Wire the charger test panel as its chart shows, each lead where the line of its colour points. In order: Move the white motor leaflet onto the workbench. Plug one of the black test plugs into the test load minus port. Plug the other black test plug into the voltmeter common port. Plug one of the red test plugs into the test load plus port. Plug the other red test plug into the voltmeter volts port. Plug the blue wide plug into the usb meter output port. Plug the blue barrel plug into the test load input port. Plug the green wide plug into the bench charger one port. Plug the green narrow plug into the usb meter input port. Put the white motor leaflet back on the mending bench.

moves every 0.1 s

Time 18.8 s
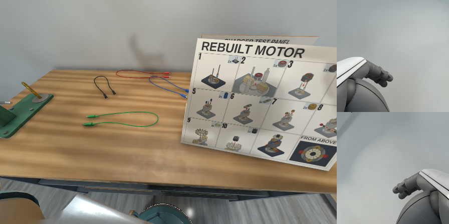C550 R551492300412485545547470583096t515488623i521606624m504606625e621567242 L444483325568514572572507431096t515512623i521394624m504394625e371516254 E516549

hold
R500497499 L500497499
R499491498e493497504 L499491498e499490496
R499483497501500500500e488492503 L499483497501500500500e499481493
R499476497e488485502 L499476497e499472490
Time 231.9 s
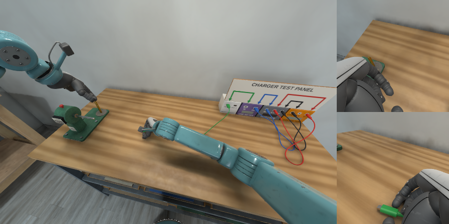C543 R469619340443582498496500600011t518529606i518565608m507544574e564591287 L431567339557582494551459425011t517472607i518435608m506456574e375536265 E500543

hold
Ri501495500
Ri501495500
Rt500501500i501495500
R500501500i500499500
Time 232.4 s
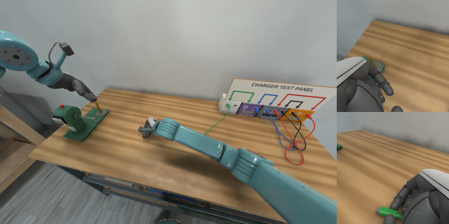C543 R469619340443582498496500600003t518534607i519558608m507544574e564591287 L431567339557582494551459425011t517472607i518435608m506456574e375536265 E500543

Rt500500498i500498498m500500499
Rt500504497i500495497m500500497
Rt500507496i501493496
Rt501504498i501496498m500500497
Rt500501499i500498499m500500497
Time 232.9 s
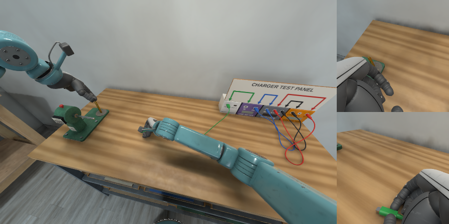C543 R469619340443582497496500600001t518534605i519557607m507544571e564591286 L431567339557582494551459425011t517472607i518435608m506456574e375536265 E500543

Rm500500497
Rm500500497
Rm500500497
Rt500502499i501496499m500500497
R500495500 L505500502501502500500
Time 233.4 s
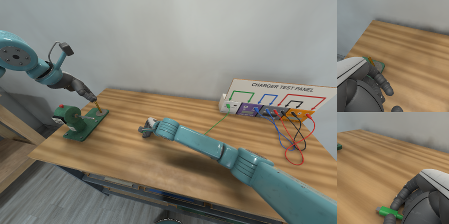C543 R469619340443582497496501600002t518534606i519557607m507544566e564591287 L431567339557582494551459424011t517472607i518435608m506456574e375536265 E500543

R501485500m500500497 L514500504502505502500
R504473501500503500500 L521499506503507503500
R510463501500507500500 L523499506504507503500
R518459501500512500500e506489508 L525499507505508503500
R526461500500516500500t500503498m500501500 L529498508506510503500
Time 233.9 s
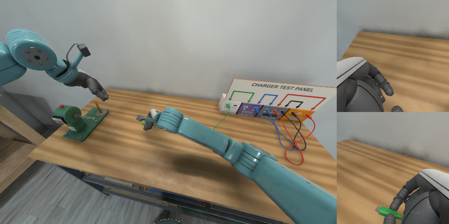C543 R475602340443582505509500600002t518534606i519557608m507544564e566587289 L443567342551585492542467415011t517472607i518435608m506456574e379535271 E500543

R534468499501518500500t500504498i501495498 L533498509506512504500
R540478496501519500500t500505498i501494497m500501499 L535499510507512504500
R546487495500519500500e520503495 L537498510507512504500e518496520
R549494493500519500500t500507497i501493496e523504493 L537498510507513503500e519495519
R550496493500519499500t500507496i501492496e524504491 L537498510507513503500
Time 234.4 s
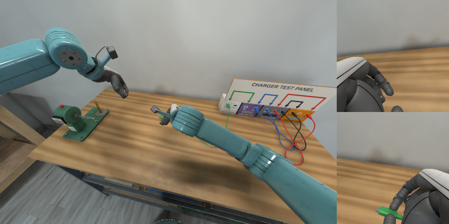C543 R498593339448581525542499591002t518534606i519557608m507545563e575587288 L461566347543590492523480405011t517472607i518435608m506456574e388533282 E500543

R550497493501519499500e522504490 L536499509508513503500
R550497493501519499500t500509496i501491496e522503489 L535499509508513502500
R550498494500519499500e522503490 L535499509508513502500
R550499496500519499500e521501490 L536499510508512502500
R551500498500519499500e522501489 L536499510508512501500
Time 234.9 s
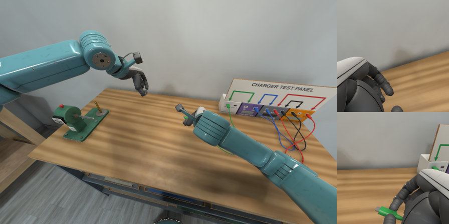C543 R522591337459581541568498573002t518534606i519556608m507545563e587589282 L478566352538593495502494400011t517472607i518435608m506456574e399533291 E500543

R551500500500519499500e522500488 L535498509508513500500
R551501501500519499500e530486494 L535498509508513501500
R551503503500519499500e541466501 L535499509508513500500
R553503506501519499500t500506497i501494496e541461500 L535500510508513500500
R552504508500519499500t500507497i501493496e531472494 L534499510508513500500
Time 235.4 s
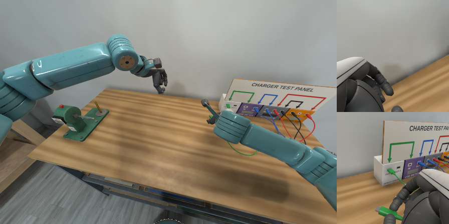C543 R554592339478581554590496543002t518534606i519556608m507545563e604578280 L499565358536593500476509403011t517472607i518435608m506456574e411534298 E500543

R551505509500519499500t500506497i501494496e522486490 L534498509508513499500
R551506510500519499500t500504498i501496497e517493488 L535498509508513499500
R551507512500518499500i501496498e514496488 L535499509508513499500
R550507513501518499500m500500501e512496490 L534499509508513498500
R550508513501518499500e510496492 L533500509507513498500
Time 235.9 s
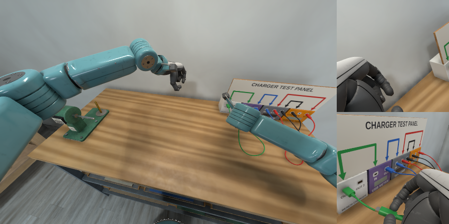C543 R581596345498581559599495510002t518534606i519557608m507545563e614573274 L517564363538593504453522414011t517472607i518435608m506456574e425536303 E500543

R550508514500518499500 L532499509507512498500
R549507514500517499500 L529499508506510498500
R543508516500515499500 L525500507505509498500
R534509520501511500500t501505498i501494497 L521499506505508498500
R523509522501507500500t501506497i501493496m500500499 L519499506505508498500
